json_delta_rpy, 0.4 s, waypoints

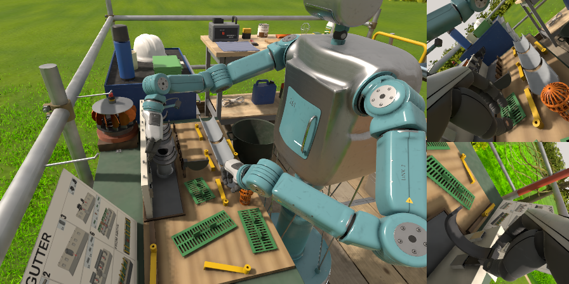R 637 -23 958, 31 -1 -95, 1 100 -1, 6, tips 15 31 124, 15 61 125, 7 45 63. L 400 117 903, 6 -25 -97, -23 94 -26, 17, tips 15 -30 125, 23 -63 125, 6 -63 125. Base. Camera 615 650 1456, -23 -79 -57, -97 25 4

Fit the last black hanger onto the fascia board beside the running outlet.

{"right": {"position": {"x": 0.0, "y": 0.0, "z": -12.0}, "rotation": {"roll": 0.1, "pitch": -1.2, "yaw": 0.1}, "grip": 0.00, "thumb": {"thumb_x": 1.9, "thumb_y": 18.6, "thumb_z": -6.0}, "index": {"index_x": 3.0, "index_y": -17.8, "index_z": -6.0}, "middle": {"middle_x": 0.0, "middle_y": 0.1, "middle_z": 0.0}}, "left": {"position": {"x": -0.3, "y": -0.1, "z": 0.7}, "rotation": {"roll": 0.5, "pitch": -0.1, "yaw": 0.1}, "grip": 0.17, "thumb": {"thumb_x": 0.3, "thumb_y": -0.7, "thumb_z": -0.3}, "index": {"index_x": 0.0, "index_y": 0.7, "index_z": 0.3}, "middle": {"middle_x": 0.0, "middle_y": -0.2, "middle_z": -0.7}}, "base": {"forward": 0.0, "left": -0.3, "turn_left": 0.0}}
